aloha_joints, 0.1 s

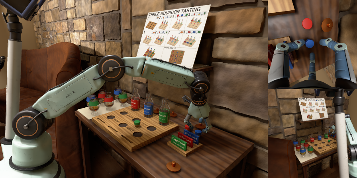R joints 37 42 56 28 63 -6, 584 -348 60, 35 13 -93, 73 -66 18, 48, tips 0 -32 146, 27 16 146, -28 16 146. Torso joints 157. Base. Camera -148 -772 486, 60 75 -29, 78 -63 -1
[0.653, 0.734, 0.974, 0.487, 1.106, -0.113, 0.34, 0.000, -0.032, 0.146, 0.027, 0.016, 0.146, -0.028, 0.016, 0.146, 0.157, 0.000, 0.000, 0.000]

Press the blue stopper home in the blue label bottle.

[0.651, 0.732, 0.982, 0.487, 1.097, -0.114, 0.34, 0.000, -0.032, 0.146, 0.028, 0.016, 0.146, -0.028, 0.016, 0.147, 0.157, 0.000, 0.000, 0.000]
